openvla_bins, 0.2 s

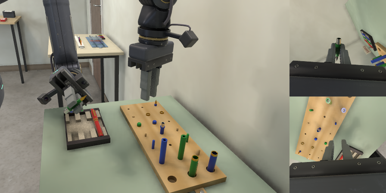R 10 -8 526, -7 90 43, -59 31 -75, 19. L -158 20 494, 35 42 -83, 51 66 55, 10. Base. Camera 374, 6 -90 -43

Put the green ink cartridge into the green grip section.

160 142 144 132 66 99 43 128 128 128 100 94 194 0 128 128 128
